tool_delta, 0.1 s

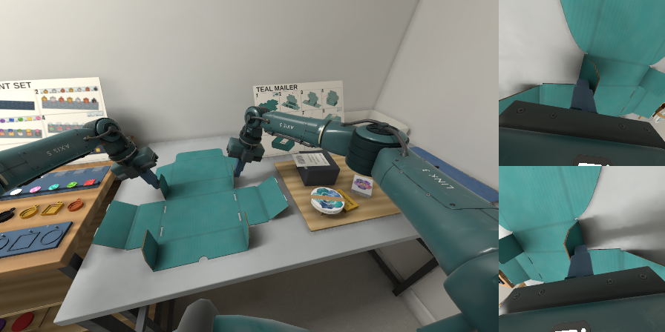R -44 406 492, -33 94 -7, 92 34 21, 0. L -298 405 434, 33 94 9, 91 -34 21, 0. Base. Camera 461, 0 61 80, 100 0 0

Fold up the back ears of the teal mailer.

R500480518500500500500 L500520518 B500500500
